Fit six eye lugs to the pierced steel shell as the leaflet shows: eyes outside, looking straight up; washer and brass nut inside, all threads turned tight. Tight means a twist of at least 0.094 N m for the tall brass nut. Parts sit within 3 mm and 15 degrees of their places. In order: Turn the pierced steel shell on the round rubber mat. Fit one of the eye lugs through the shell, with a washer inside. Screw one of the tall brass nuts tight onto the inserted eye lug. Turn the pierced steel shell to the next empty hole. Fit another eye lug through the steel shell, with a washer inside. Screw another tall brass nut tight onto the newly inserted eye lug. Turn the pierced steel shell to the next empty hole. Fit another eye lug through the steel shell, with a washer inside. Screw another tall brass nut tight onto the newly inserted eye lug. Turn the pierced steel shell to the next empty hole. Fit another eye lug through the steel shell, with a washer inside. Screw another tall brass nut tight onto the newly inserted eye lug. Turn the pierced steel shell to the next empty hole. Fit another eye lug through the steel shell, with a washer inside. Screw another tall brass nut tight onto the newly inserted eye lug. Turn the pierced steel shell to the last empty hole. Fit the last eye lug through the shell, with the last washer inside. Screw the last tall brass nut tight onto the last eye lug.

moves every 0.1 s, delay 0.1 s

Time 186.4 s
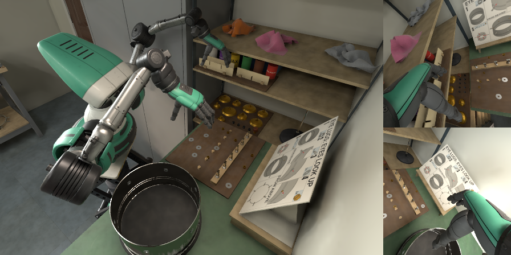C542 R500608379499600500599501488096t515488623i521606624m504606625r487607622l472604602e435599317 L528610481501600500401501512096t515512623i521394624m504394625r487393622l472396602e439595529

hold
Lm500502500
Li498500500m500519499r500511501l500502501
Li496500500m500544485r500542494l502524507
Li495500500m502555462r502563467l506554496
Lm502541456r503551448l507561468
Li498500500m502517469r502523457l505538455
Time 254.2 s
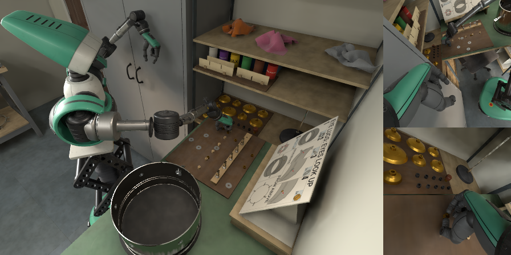C542 R545706471500600500597500525004t518532606i518559608m506544574r490540566l479539560e477630396 L444626525478596482406485532017t515475624i515430626m507457574r490460566l478461560e371626570

Rt500501500i500499500
Rt500501499i500498498m500500499r500500499l500500499
Rt501504498i501496497m500500497r500500497l500500497
Rt501505497i501494496l501500497
Ri501495497m500500497r500500497
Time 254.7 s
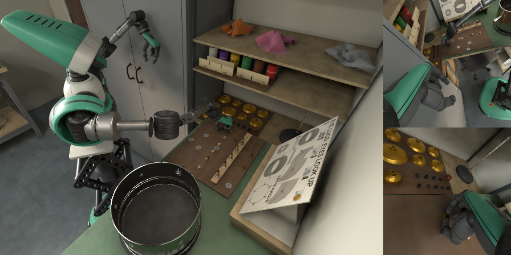C542 R545706471500600500597500525002t518533606i519557608m506544572r490540564l479539558e477630396 L444626525478596482406485532017t515475624i515430626m507457574r490460566l478461560e371626570

Rt500506498i501493497m500500497r500500497l501501497
Rm500500497
Rm500500497r500500497
Rt500506497m500500497r500500497l500500498
hold
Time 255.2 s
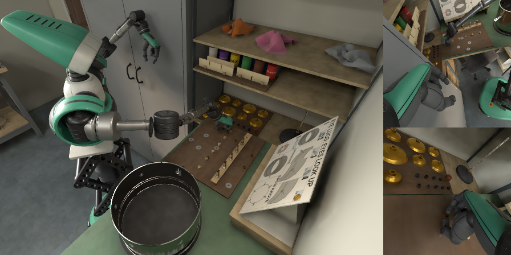C542 R545706471500600500597500525002t518534606i518557608m506544568r490540560l479540554e477630396 L444626525478596482406485532017t515475624i515430626m507457574r490460566l478461560e371626570

Rm500500497r500501497l500500498
R500499500
R500498500
R500497500m500501498r499501499l500501499
R500497500
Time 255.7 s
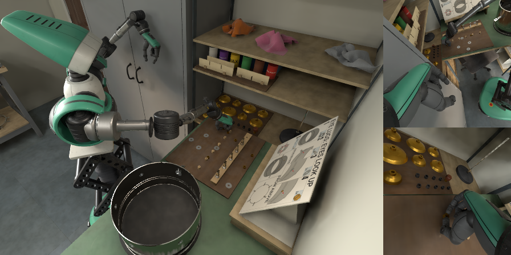C542 R545706471500600500597500525002t518534606i518557608m506544564r490541557l479540552e477630396 L444626525478596482406485532017t515475624i515430626m507457574r490460566l478461560e371626570

R500496500
R500494500r500502499l500501499
R500492500e500492499
R500487500
R499481500
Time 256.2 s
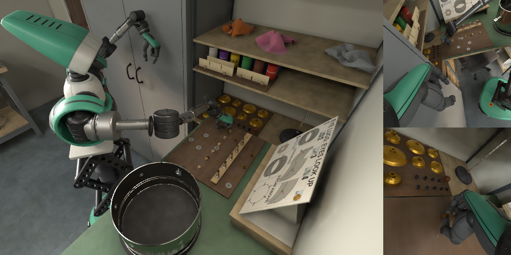C542 R545703471500600500597500526002t518534606i518557608m506545563r490543556l478542551e477628396 L444626525478596482406485532017t515475624i515430626m507457574r490460566l478461560e371626570

R500473500
R499467500
R496462499
R491459498e498477488
R484457497e497473485
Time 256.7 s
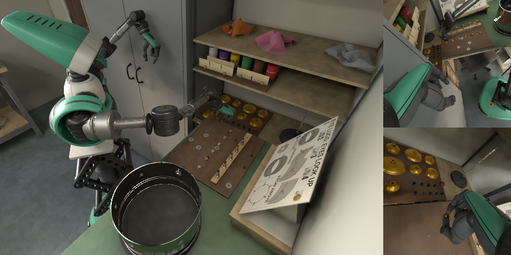C542 R544687470500600500597500525002t518534606i518557608m506545563r490543556l478542550e477622393 L444626525478596482406485532017t515475624i515430626m507457574r490460566l478461560e371626570

R478456497
R471457495
R467458494
R468463494
R473470496
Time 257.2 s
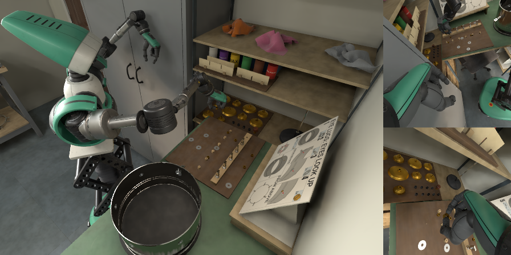C542 R531665468501600500597499526002t518534606i518557608m506545563r490543556l478542550e475609383 L444626525478596482406485532017t515475624i515430626m507457574r490460566l478461560e371626570

R480478497e495487492
R487485498e496490495
R494493499e498495498
R498498500e499498499
hold
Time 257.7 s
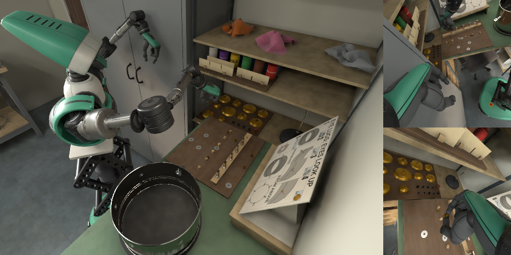C542 R523657467500600500597500526002t518534606i518557608m506545563r490543556l478542550e473603378 L444626525478596482406485532017t515475624i515430626m507457574r490460566l478461560e371626570

hold
hold
B499497491
B496493474
B493488457
B491484444
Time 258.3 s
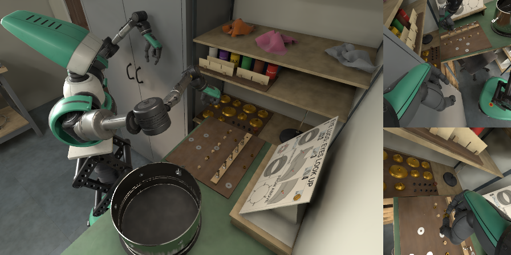C542 R524657459500600499598500521002t518534606i518557608m506545563r490543556l478542550e470603374 L447626521478596482408485536017t515475624i515430626m507457574r490460566l478461560e374626569

B489482436
B489482434
B490483439
B492486450
B494491466
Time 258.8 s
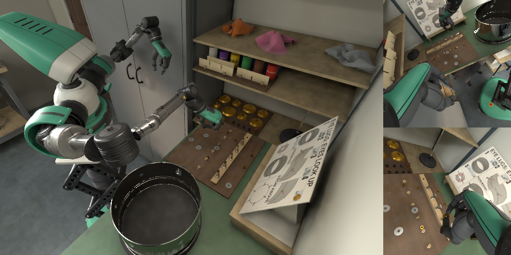C542 R521657416500600500600500499002t518534606i518557608m506545563r490543556l478542550e451603347 L460626493474596488418485555017t515475624i515430626m507457574r490460566l478461560e399626558

B498496483
B501497486
B503495474
B505492457
B506489444
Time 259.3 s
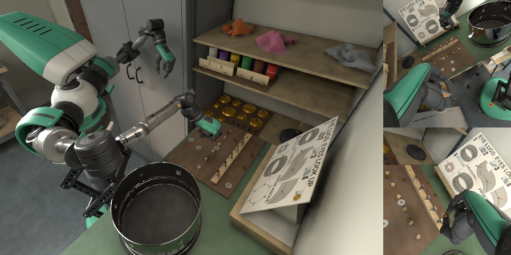C542 R519657402500600499599500490002t518534606i518557608m506545563r490543556l478542550e442603338 L465626485473596490423485563017t515475624i515430626m507457574r490460566l478461560e410626552

B507487436
B507487435
R499499500 B507489440
B505491450
B504494466
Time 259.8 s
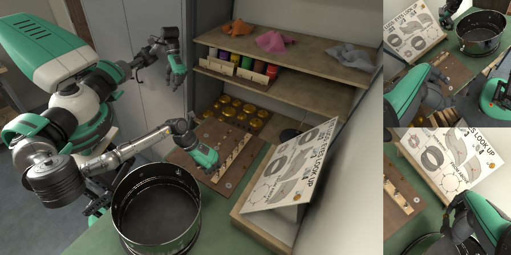C542 R513657364500600500595500469002t518534606i518557608m506545563r490543556l478542550e424603320 L478626456472596497439485578017t515475624i515430626m507457574r490460566l478461560e439626536

B502497484
hold
hold
hold
hold
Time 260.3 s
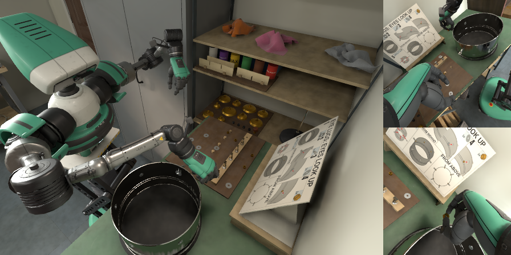C542 R510657358500600500593500464002t518534606i518557608m506545563r490543556l478542550e418603315 L480626451472596498442485580017t515475624i515430626m507457574r490460566l478461560e447626530

hold
R497500499503501501500 L501502497500498502500
R494499501506502502500 L503506495500495505500
R490499501510504504500 L506510491501492510500
R486500502515505506500 L508514487501489514500
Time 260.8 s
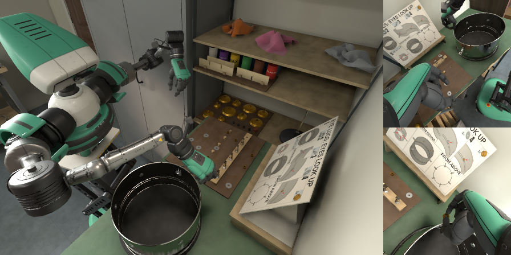C542 R509657358498600505593504463002t518534606i518557608m506545563r490543556l478542550e417603314 L481627450467594496439482577017t515475624i515430626m507457574r490460566l478461560e447627530

R481501501520507507500 L510519482501486517500
R477501501523508508500 L512522479501483520500
R475500501525509509500 L512524478501481522500
R474501502526509510500 L512526479501481523500
R474501503527509510500e476514482 L512526479501481523500
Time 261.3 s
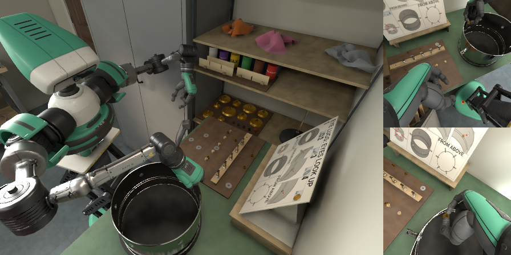C542 R498657360488590543585532457002t518534606i518557608m506545563r490543556l478542550e410609307 L486637440439578484431457558017t515475624i515430626m507457574r490460566l478461560e455631523

R473502503527509509500 L511526479501481523500
R474504503526511507500 L511526479501480522500
R476506502525513506500 L510526479501480522500
R479510502524515504500 L510526479501481523500
R483515502523517501500 L510526480501481523500
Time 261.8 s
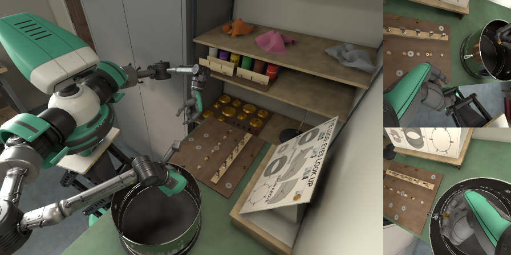C542 R485657363491559580570561463002t518534606i518557608m506545563r490543556l478542550e396617297 L491650428422548460439429534017t515475624i515430626m507457574r490460566l478461560e460638516

R488521502522518499500 L510526480501481523500
R492525501521519499500 L510526480501480522500
R494528501521520499500 L509526479501480522500
R496530502521520498500 L508526479501480523500e501511493
R497529503519519498500 L508526479501481523500
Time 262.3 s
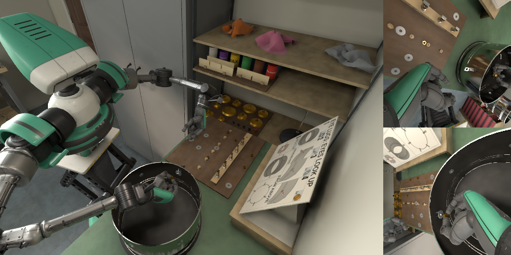C542 R481668365522524595559574467002t518534606i518557608m506545563r490543556l478542550e380627293 L497663416427516434465408516017t515475624i515430626m507457574r490460566l478461560e462646511

R498526505516517499500 L508525479501481522500
R498523509513513499500e500505500 L505524478501483521500
R498519512510509499500 L502523477501485518500
R498513513505505499500 L498521476501488514500
R498508512502503500500 L495517475501491510500
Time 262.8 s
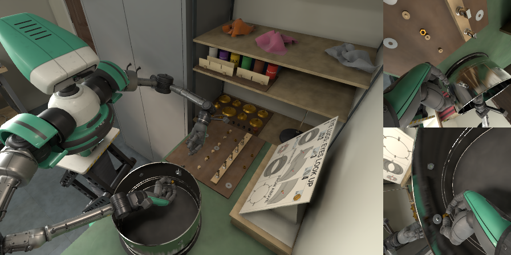C542 R481679369544501590553580473002t518534606i518557608m506545563r490543556l478542550e377631293 L500675404448493415498400509017t515475624i515430626m507457574r490460566l478461560e462653507

R499505509 L492514476500495506500
R499503506 L491510479500497502500
L492507485
R500500501 L494504490
Rt500505498i502493496
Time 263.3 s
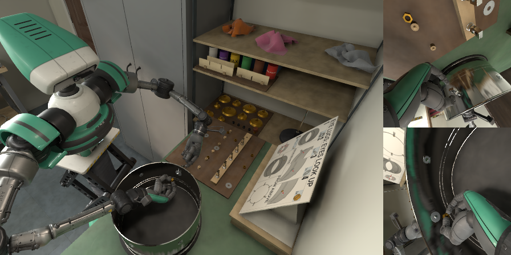C542 R481681372546500589552581473002t518534606i518557608m506545563r490543556l478542550e378634293 L497681393455490411505401509017t515475624i515430626m507457574r490460566l478461560e462657502

hold
hold
R500499500501500500500 L500500500
hold
R500500500500500500500
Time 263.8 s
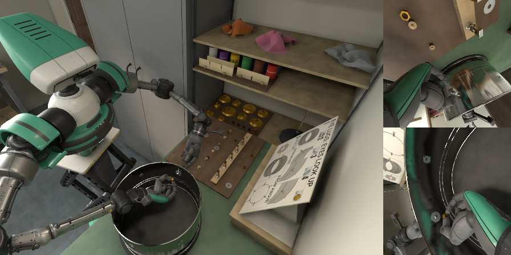C542 R481681372546500589552581474002t518534606i520557608m506545563r490543556l478542550e378634293 L497681392455490411504400509017t515475624i515430626m507457574r490460566l478461560e463658502

L500500500
hold
hold
L499501499498499498500t500498500i500503500
L498501499495498496500t501494499i501508499m500500499r500500499l500500499
L497502498491496493500t500498500i500503500m500500501r500501500l501500500
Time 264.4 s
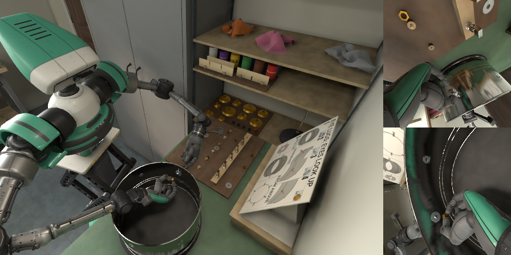C542 R481681372546500589552581473002t518534606i520557608m506545563r490543556l478542550e378634293 L497681392455489411502401511015t515474624i515432626m507457574r490460566l478461560e462658502

L496503497488495491500t500494499i500507498m500500499r500500499l501500499
L495503496487494490500t499501500i499498500m500500501r500500501l500500501
L495503496488494491500e488508510
L495502495490495493500t500503501
L495500493493497495500
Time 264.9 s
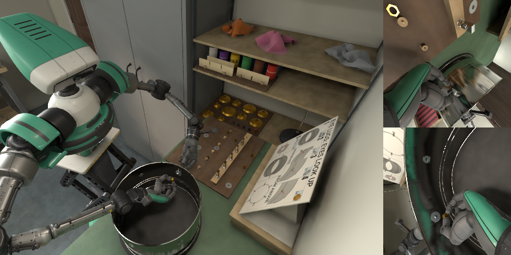C542 R481681372546500589552581473002t518534606i520557608m506545563r490543556l478542550e378634293 L495682390461478411485406529012t515472624i515434625m507457574r490460566l478461560e456663507

L496499493
L497498494499500499500
L498499496
hold
hold
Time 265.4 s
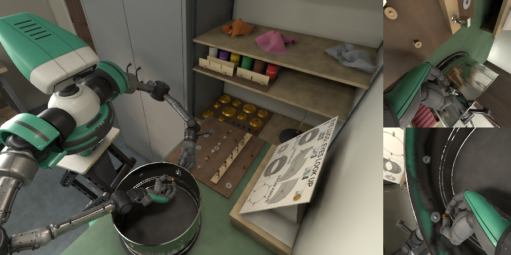C542 R481681372546500589552581473002t518534606i520557608m506545563r490543556l478542550e378634293 L493682387461476411481408533013t515473625i515434625m507457574r490460566l478461560e455664507

hold
Lt500493500i500504500
hold
Rt501505498i500493495 Lt500494500i501505500
Lt500495500i501505500
Lt500495500i501505500
Lt500495500i500505500
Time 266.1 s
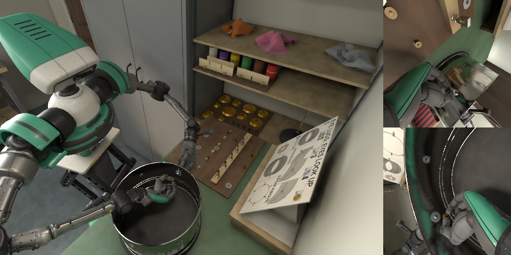C542 R481681372546500589552581473002t518533607i518557608m506545563r490543556l478542550e378634293 L493682387461476411481408533003t515466625i516439625m507457574r490460566l478461560e455664507

Lt500499499i500505500
Lt500500499i500505500
Li501505500
Lt500496499i500503499l501500499
Lt500490497i501507497m500500498r500500498l501500498
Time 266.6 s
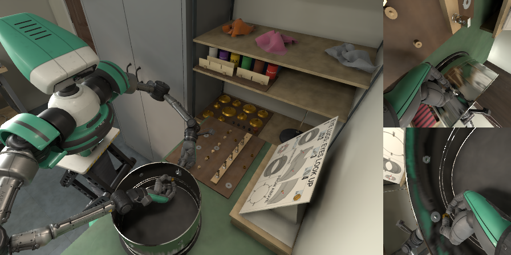C542 R481681372546500589552581473002t518533607i518557608m506545563r490543556l478542550e378634293 L493682388461476411481408533000t515465624i516445626m507457574r490460566l478461560e455664507

L500499500t501484495i502511495m500500497r500500497l501500497
Lt501484495i502513495m500500497r500500497
Lm500500497r500500497l500500497
Lt501486495m500500497r500500497
Lt501487495m500500497r500500497l500500498
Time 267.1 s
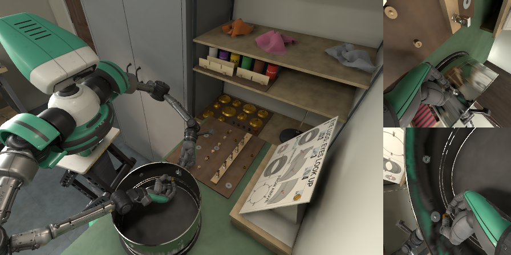C542 R481681372546500589552581473002t518533607i518557608m506545563r490543556l478542550e378634293 L493682388461476411481408533000t516462624i516446625m507457571r490460563l479461557e455664507

Lm500500497r500500497l501499498
L501499500502500499500
L501496499507502499500m500500497r500499497l500499498
L501494499510503499500
L501493499512504499500m500500497l500500498
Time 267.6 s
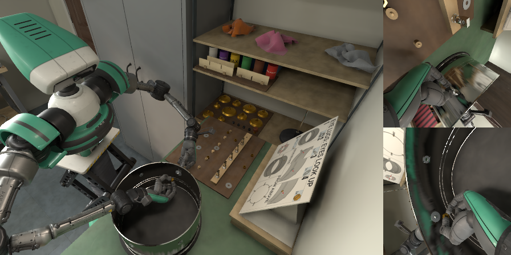C542 R481681372546500589552581473002t518533607i518557608m506545563r490543556l478542550e378634293 L493682387460480410481406529000t515462624i516447625m507457566r490460559l479460553e456663506

L500493499512504498500
L501493499512504498500m500499498r500499499l500499499
L500494499509503499500
L500496499505502500500
Lm500499499r499499499
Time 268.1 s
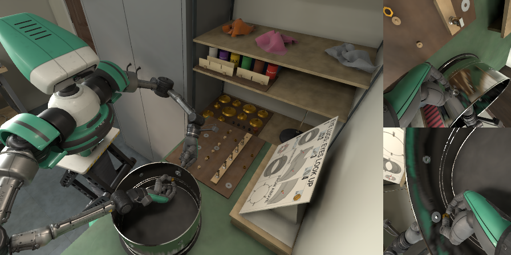C542 R481681372546500589552581473002t518533607i518557608m506545563r490543556l478542550e378634293 L494679387455499411480403512000t515461624i516447625m507456563r490458557l478459551e462656504

L500499500500500500500
hold
hold
R502497501
R505494502
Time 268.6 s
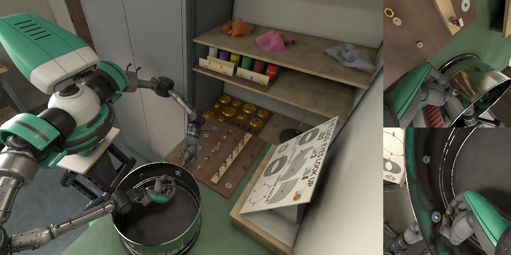C542 R481681372546500589552581473002t518533607i518557608m506545563r490543556l478542550e378634293 L494679387454500411480402510000t515461624i516447625m507455562r490458556l478458551e463656503

R506491503
R507491503
R505494504
R504499504
R502502504
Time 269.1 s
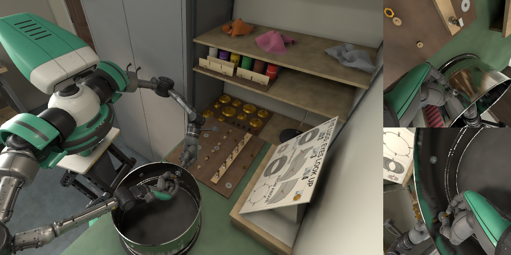C542 R484678374546500589552581473002t518533607i518557608m506545563r490543556l478542550e381634293 L494679387454500411480402510000t515461624i516447625m507455562r490458556l478458551e463656503

R501503504
R500502504
R501501503
R501502503
R501502503
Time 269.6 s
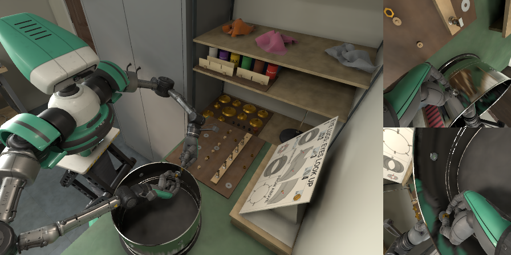C542 R485679375546500589552581473002t518533607i518557608m506545563r490543556l478542550e382636294 L494679387454500411480402510000t515461624i516447625m507455562r490458556l478458551e463656503

hold
R501499502
hold
hold
hold
